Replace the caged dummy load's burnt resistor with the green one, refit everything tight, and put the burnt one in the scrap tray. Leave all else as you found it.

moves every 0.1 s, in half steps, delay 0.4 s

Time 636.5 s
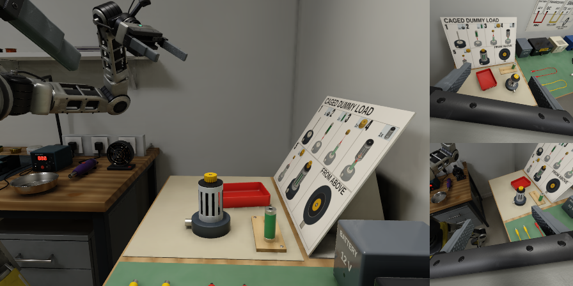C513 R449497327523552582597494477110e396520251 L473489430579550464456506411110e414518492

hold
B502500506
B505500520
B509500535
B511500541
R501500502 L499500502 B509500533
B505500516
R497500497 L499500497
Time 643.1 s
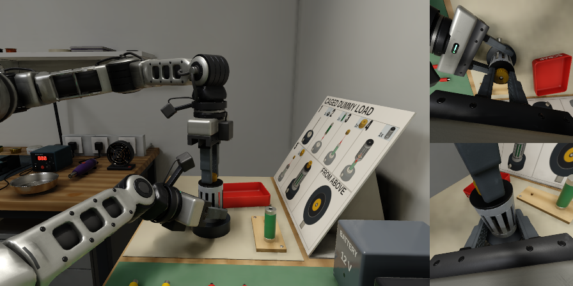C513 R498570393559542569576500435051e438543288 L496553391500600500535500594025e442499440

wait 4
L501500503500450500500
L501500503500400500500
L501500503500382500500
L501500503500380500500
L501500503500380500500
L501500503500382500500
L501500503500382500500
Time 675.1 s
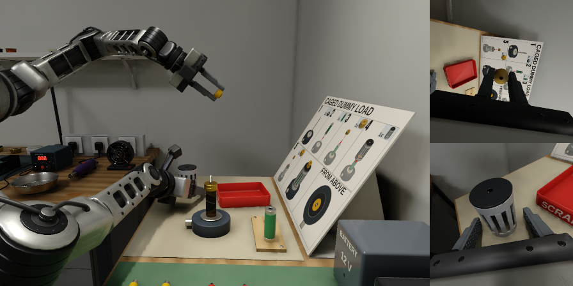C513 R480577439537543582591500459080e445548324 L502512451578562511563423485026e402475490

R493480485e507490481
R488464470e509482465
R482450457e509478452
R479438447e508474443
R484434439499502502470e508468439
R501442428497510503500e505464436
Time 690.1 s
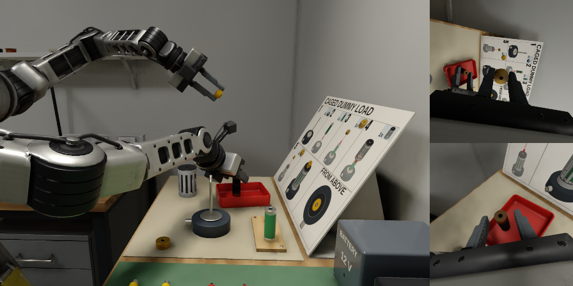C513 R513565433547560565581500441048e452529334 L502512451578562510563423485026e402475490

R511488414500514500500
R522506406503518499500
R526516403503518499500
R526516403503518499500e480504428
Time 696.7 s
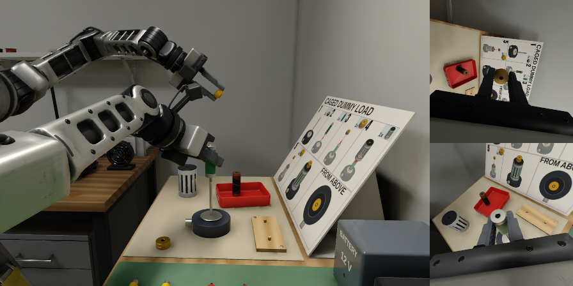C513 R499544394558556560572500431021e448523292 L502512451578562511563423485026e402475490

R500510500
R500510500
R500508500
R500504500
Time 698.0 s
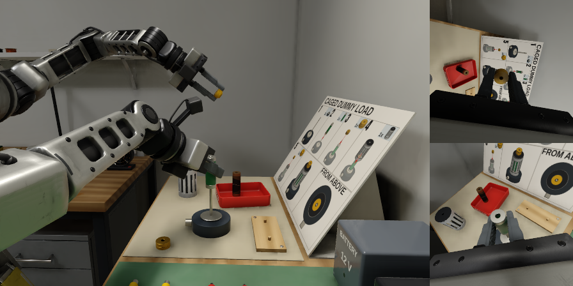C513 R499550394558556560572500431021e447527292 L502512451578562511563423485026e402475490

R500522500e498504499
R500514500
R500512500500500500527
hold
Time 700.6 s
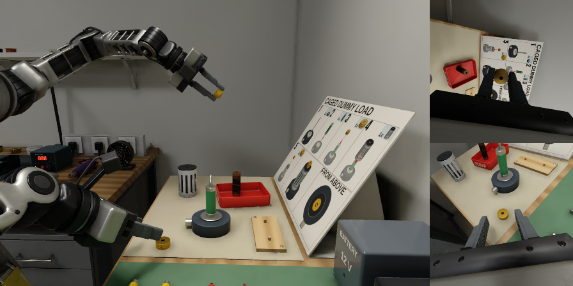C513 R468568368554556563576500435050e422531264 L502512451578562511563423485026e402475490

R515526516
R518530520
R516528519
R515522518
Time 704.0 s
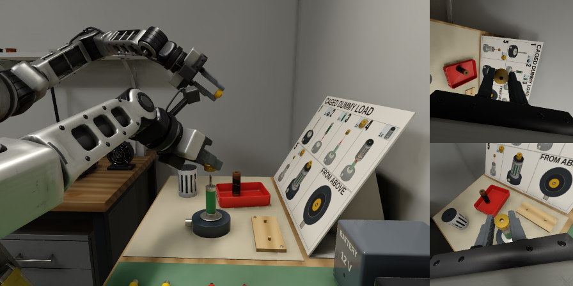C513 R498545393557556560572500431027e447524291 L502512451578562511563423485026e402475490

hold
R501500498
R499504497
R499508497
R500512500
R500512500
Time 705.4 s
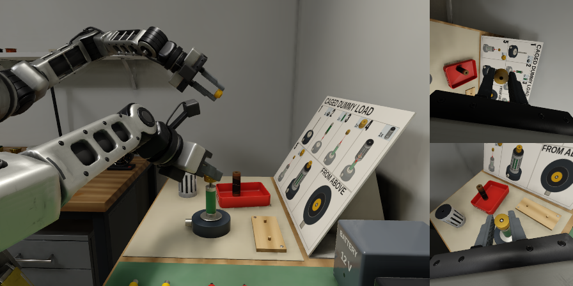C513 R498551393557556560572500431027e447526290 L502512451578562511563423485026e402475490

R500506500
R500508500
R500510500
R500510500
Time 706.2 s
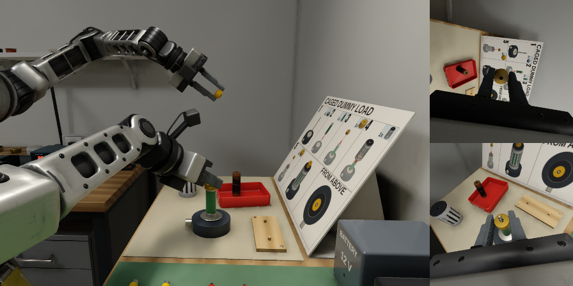C513 R498555392557556560572500431027e446529290 L502512451578562511563423485026e402475490

hold
hold
R500500500
R497496497
R491490490
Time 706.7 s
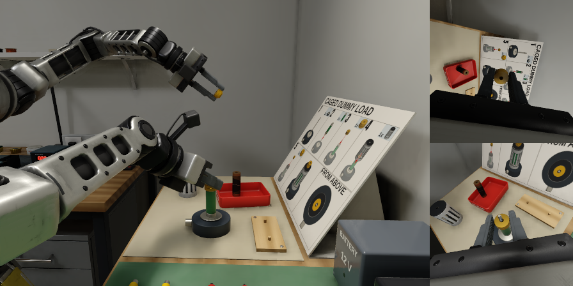C513 R498555392557556560572500431044e446529290 L502512451578562511563423485026e402475490

R483480483
R474472478
R467474486501496498500
R461486507503490497500
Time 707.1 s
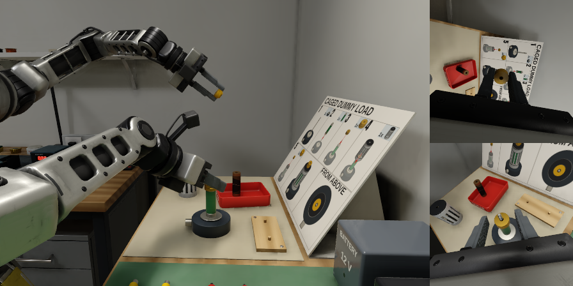C513 R497555392557556560572500431050e446529290 L502512451578562511563423485026e402475490

R454498532506484496530e499506502
R444508554508478495500e504514517
R436514568510474495500
R433518571511474493500
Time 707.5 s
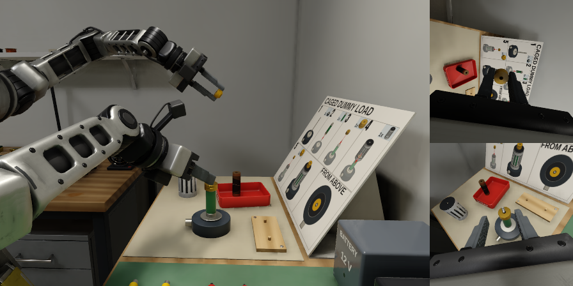C513 R491550389556555562574500433050e443527285 L502512451578562511563423485026e402475490

R439524571509476493500
R453534570508478495500
R473544560506484496500e502536541
R495552547e501530539
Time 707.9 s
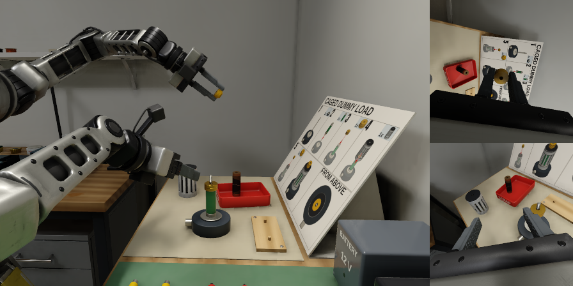C513 R478552401547548574584501446080e444531288 L502512451578562511563423485026e402475490

R507548533502498501500
R509532521
R505518510
hold
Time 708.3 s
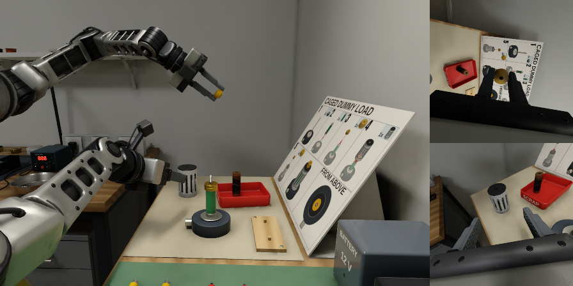C513 R470560415538543582591499458080e445540297 L502512451578562511563423485026e402475490

R500502500
hold
hold
R507506511
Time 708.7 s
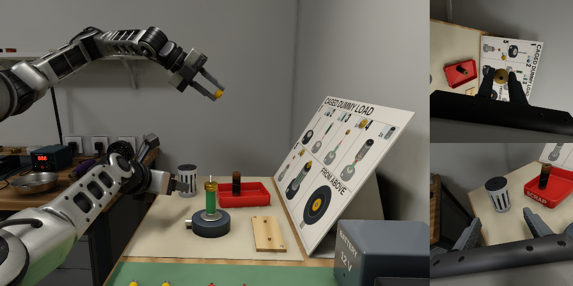C513 R471566419537542583591500459080e444544302 L502512451578562511563423485026e402475490

R512512526
R517520540
R520526548
R523526551
R522524551
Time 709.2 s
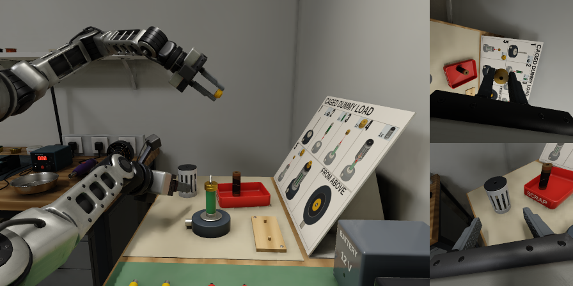C513 R472567421537542583591500459080e444545303 L502512451578562511563423485026e402475490

R519520541e505500544
R514516531e504496534
R512512524
R508510518
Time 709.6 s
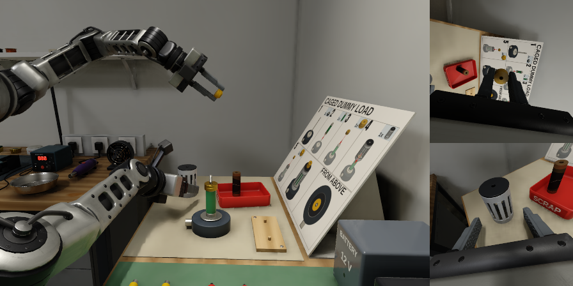C513 R477573432537542583591500459080e445547314 L502512451578562511563423485026e402475490

R505506510
hold
hold
R500498500500500500460
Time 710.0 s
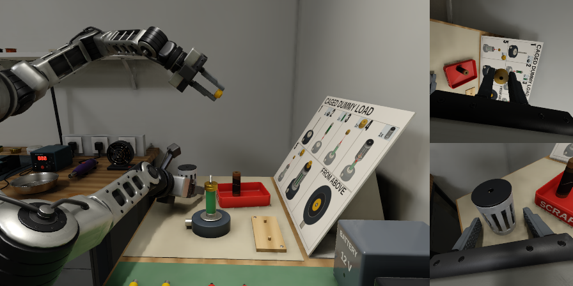C513 R480576439537542583591500459080e446547322 L502512451578562511563423485026e402475490

R500500500500500500460
R500500500500500500460
R500500500500500500490
R500500500500500500490
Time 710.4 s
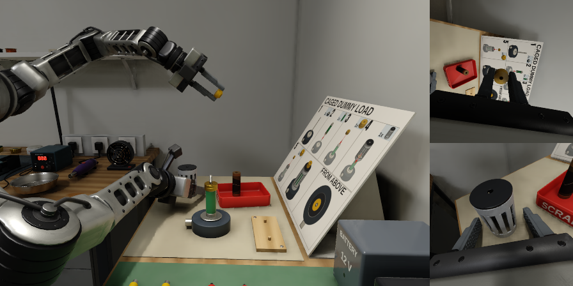C513 R480577440537542583591500459077e446547324 L502512451578562511563423485026e402475490

R500500500500500500490
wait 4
R500488500
R500472500
R500444500
R501422496
R506412485500504500500e525448486
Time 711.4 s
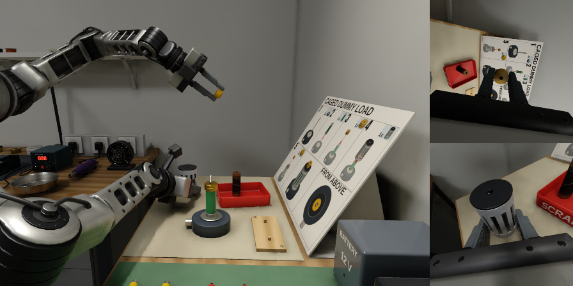C513 R480576440537542583591500459051e446547324 L502512451578562511563423485026e402475490

R513412471500508500500
R522426446500512500500
R529442423500516500500
R535454413500520500500e497478433
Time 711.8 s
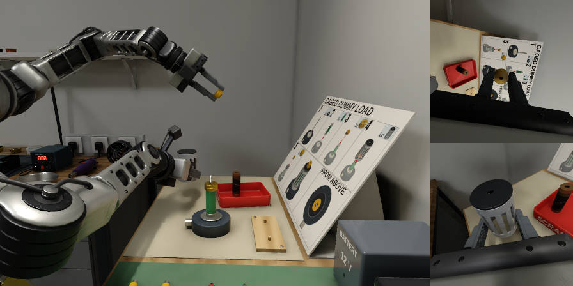C513 R481563439538542582591500458051e449541323 L502512451578562511563423485026e402475490

R536460409500520500500e494478431
R537462407500520500500e489480432
R537466407500520500500e486480435
R535478411500516500500e481486437
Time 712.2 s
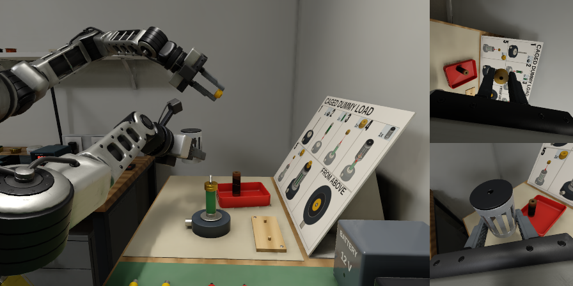C513 R486548425546542578586500449051e452533313 L502512451578562510563423485026e402475490

R531492418500512500500e477486436
R522508440e479496454
R513518464e485504473
R506524485
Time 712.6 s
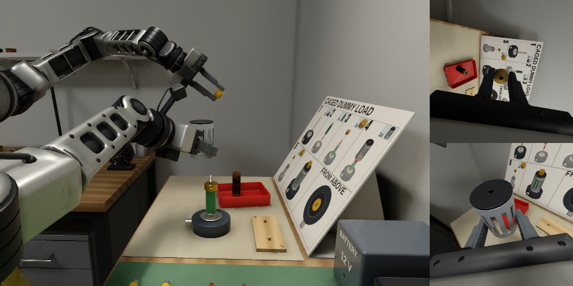C513 R494540405558542570577500436051e449528298 L502512451578562510563423485026e402475490

R501524496
R500514500
hold
hold
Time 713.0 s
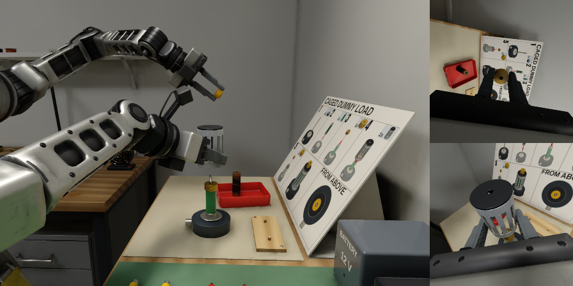C513 R498542393560542568575500434051e445527287 L502512451578562511563423485026e402475490

R499510502
R498520499
R498536499
R500550500
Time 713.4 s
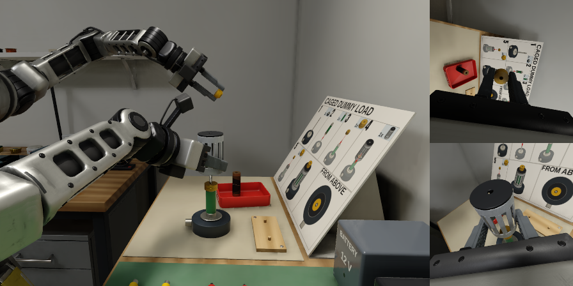C513 R498544393560542568575500434051e444529287 L502512451578562511563423485026e402475490

R500558500
R500556500
R500544500e493518502
R500532500
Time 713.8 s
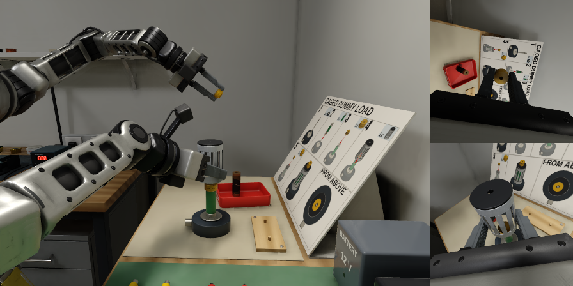C513 R498550393560542568575500434051e443532287 L502512451578562511563423485026e402475490

R500524500
R498518499
R500508500
hold
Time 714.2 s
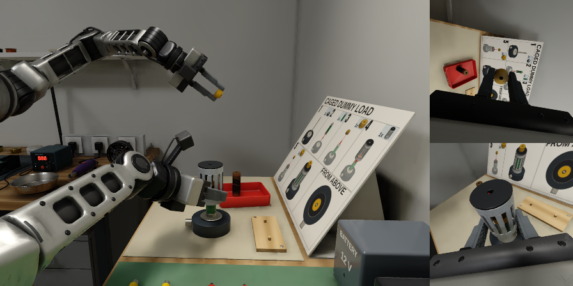C513 R498561393560542568575500434051e441538288 L502512451578562511563423485026e402475490

R500500500
hold
hold
R501502498
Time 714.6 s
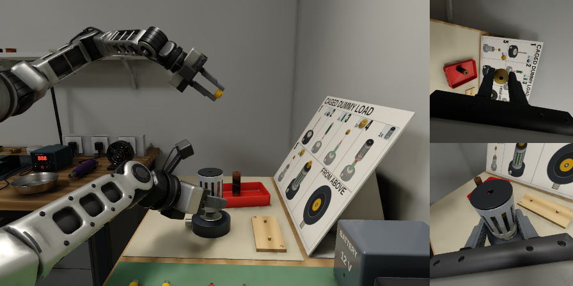C513 R498564393560542568575500434051e440541288 L502512451578562511563423485026e402475490

R501504498
R501506498
R500508500
R500510500
R500510500
R500508500
R500510500
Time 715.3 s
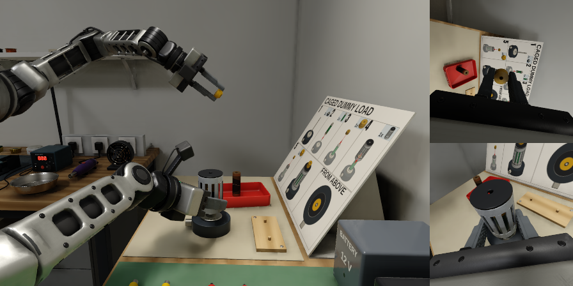C513 R498565393560542568575500434051e439541288 L502512451578562511563423485026e402475490

R500510500
R500510500
R500510500
R500510500
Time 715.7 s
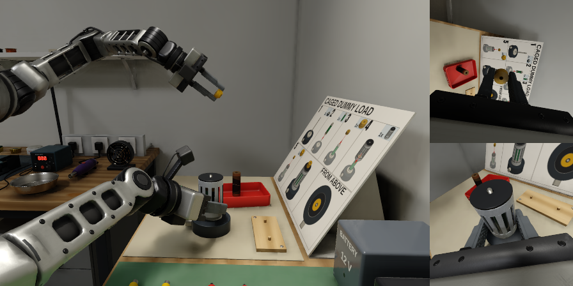C513 R498567393560542568575500434051e439542288 L502512451578562511563423485026e402475490

hold
hold
L500504494499496504500
L499510485497494507500
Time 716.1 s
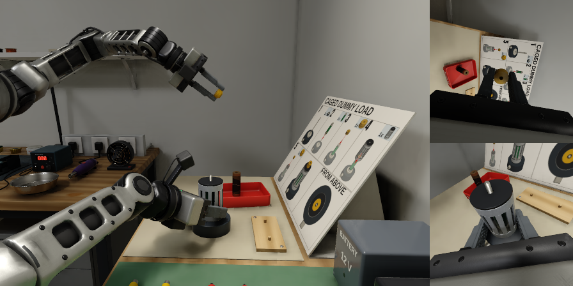C513 R498570393560542568575500434051e438544288 L502512451578562511563423485026e402475490

L499518470493490514500
L497526456490486522500
L494532447488482526500
L494534442488482527500
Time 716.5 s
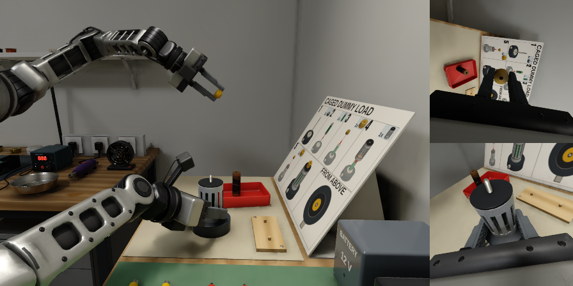C513 R498570393560542568575500434051e438544288 L502512451577563511564424486026e403475489

L494534442488482527500
L494534442486480527500e544492446
L495534440486480527500
L493532440485482529500
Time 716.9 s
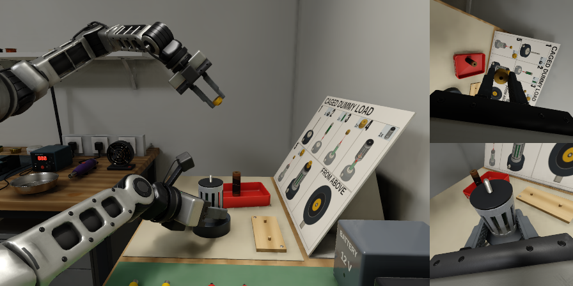C513 R498570393560542568575500434051e438544288 L501518442566574514575434499026e411472482

L493532440485482529500
L494532442488480527500
L493532440488482527500
L493532440486482527500
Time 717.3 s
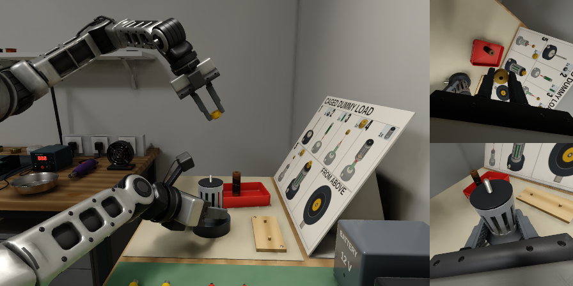C513 R498570393560542568575500434051e438544288 L499525429546587514586452517026e421471470

L493530440486480527500
L494530436486480527500
L495532428490486522500
L498532427492490516500
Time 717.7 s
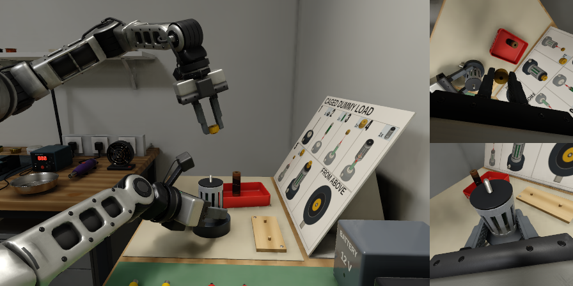C513 R498570393560542568575500434051e438544288 L497532415524597510590474534026e430475458

L498530442495494509500
L499528463
L500524483
L501524496
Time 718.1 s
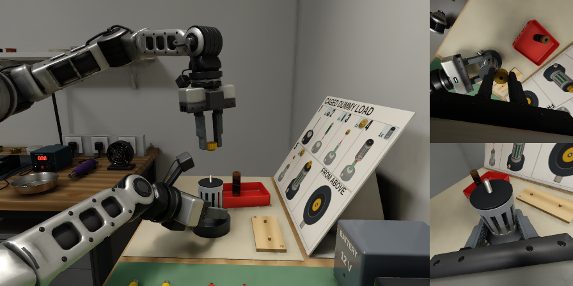C513 R498570393560542568575500434051e438544288 L496539401504600502588495547026e437482444

L502514501
hold
L500500500
hold
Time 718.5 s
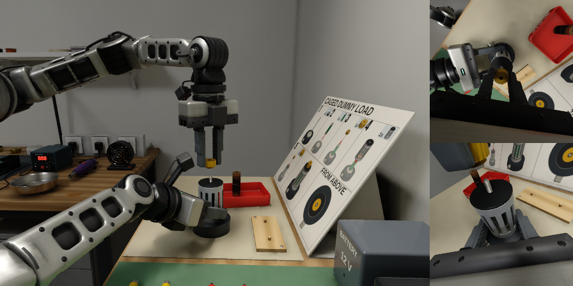C513 R498570393560542568575500434051e438544288 L495545391500600500587500550026e440487437

hold
L502502501
L502504501
L500506500
L500508500
L500510500
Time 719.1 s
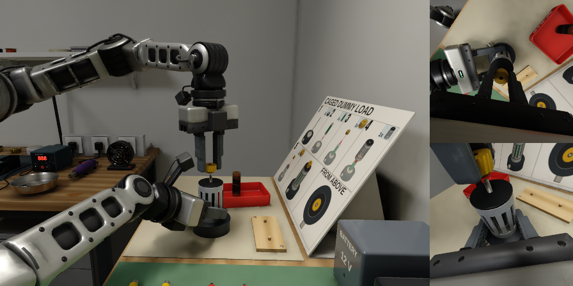C513 R498570393560542568575500434051e438544288 L496547391500600500587500550026e440487437

L500512500
L500512500
L500512500
L500510500
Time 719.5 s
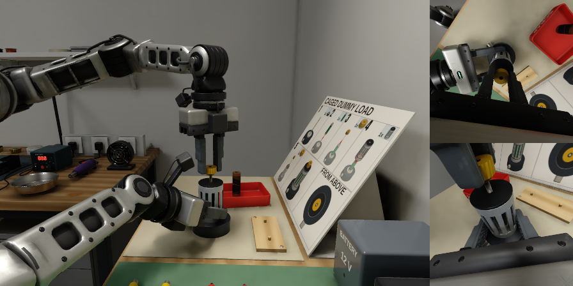C513 R498570393560542568575500434051e438544288 L496549391500600500587500550026e440488437

L500508500
L500506500
hold
hold
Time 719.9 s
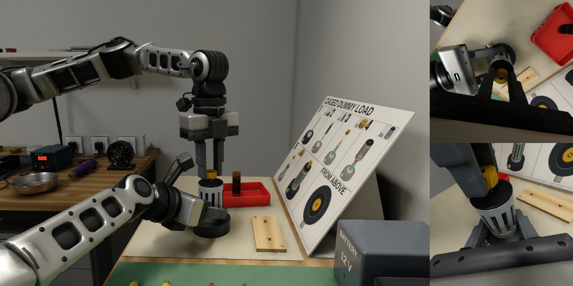C513 R498570393560542568575500434051e438544288 L496551391500600500587500550026e440489438

L498504499502548501500
L498504499502598501500
L498504499500614500500
L498504499500616500500
L498504499502618501500
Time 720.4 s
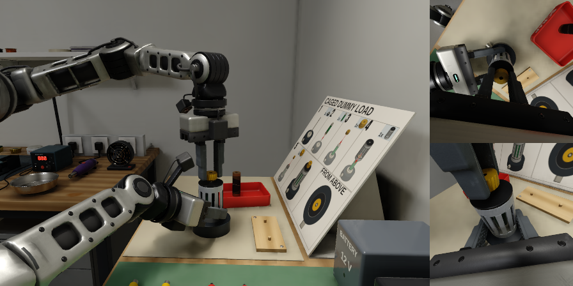C513 R498570393560542568575500434051e438544288 L496551391500600500587500550026e441489437

L496504499502618501500
L496504499500618500500
L496504500500618500500
L496504500502618501500
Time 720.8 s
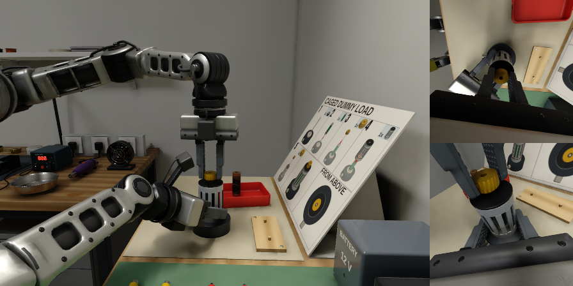C513 R498570393560542568575500434051e438544288 L496551392500600500596500473026e441492438

L496504500501616503500
L496504500501616503500
L495504502502618501500
L495504502502618501500
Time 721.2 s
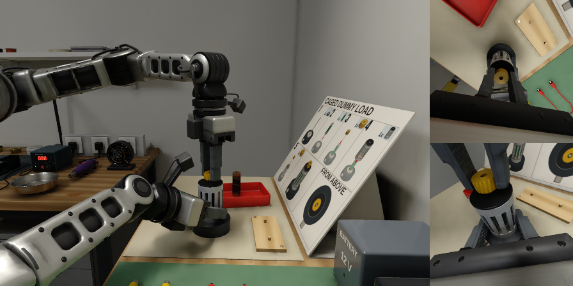C513 R498570393560542568575500434051e438544288 L496551391501600500540499408026e442494439

L497504503501618503500
L497504503501616503500
L496504505502616501500
L496504505502618501500e499500504
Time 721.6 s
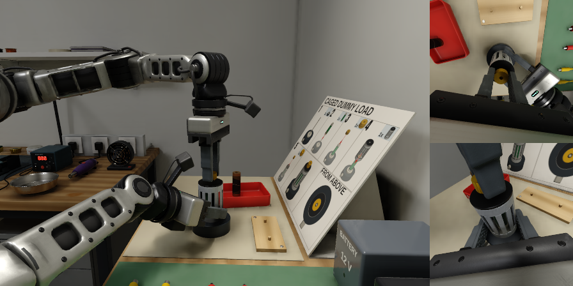C513 R498570393560542568575500434051e438544288 L496551391501600500454500411026e442496439

L498504506502618501500
L499504504502616501500
L499504504502616501500
L499504504500616500500
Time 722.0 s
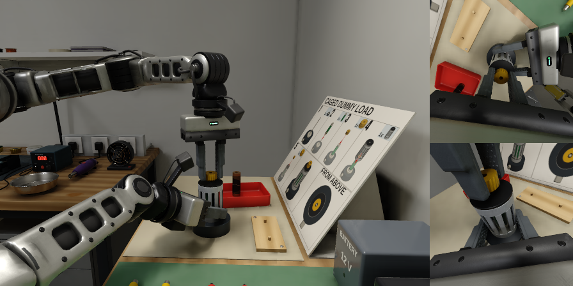C513 R498570393560542568575500434051e438544288 L496552391500600499402500479026e442498440

L500504504500616500500
L500504504500618500500
L500504504500618500500
L501504503500616500500
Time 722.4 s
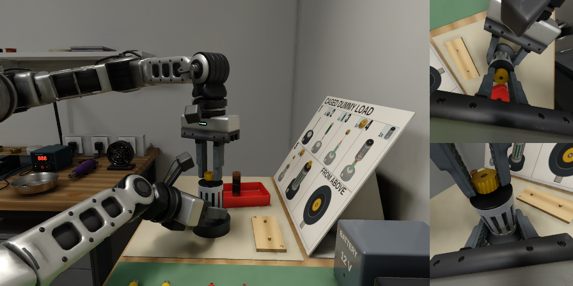C513 R498570393560542568575500434051e438544288 L496552391500600500422500562026e442498439

L501504503500608500514
L499504502500568500511
L500504500500524500500
hold
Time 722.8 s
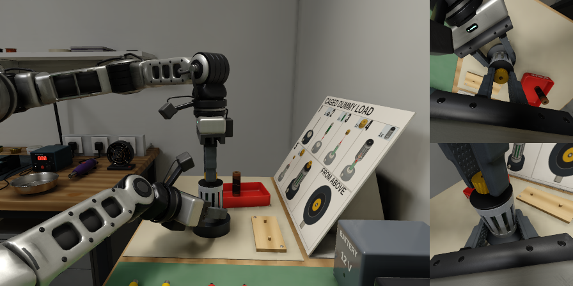C513 R498570393560542568575500434051e438544288 L496552391500600500499500600026e442500440

L500500500500492500500
L500500500500450500500
L502498501500406500500
L502498501500388500500
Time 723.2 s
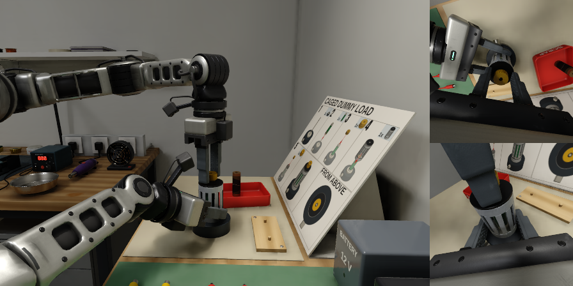C513 R498570393560542568575500434051e438544288 L496552391500600500549500587037e443500440

L500500500500384500500
L500500500500384500500e497488501
L500500500500384500500
L500500500501382498500
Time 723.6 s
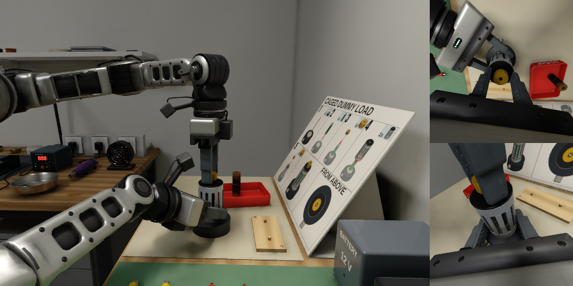C513 R498570393560542568575500434051e438544288 L496552391500600500514500599037e443500440

L500500500500382500500
L502500501500384500500
L500500500500384500500
L500500500500384500500
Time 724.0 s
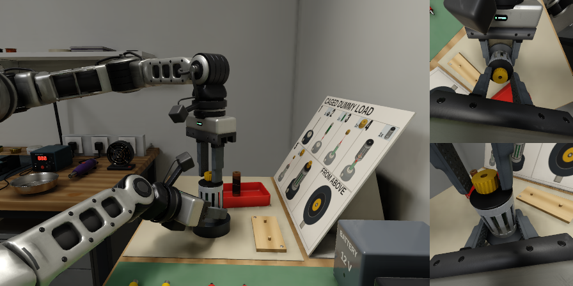C513 R498570393560542568575500434051e438544288 L496552391500600500432500573037e442498440

L500498500500384500500
L501500498500384500500
L500500500500384500500
L500500500500382500500
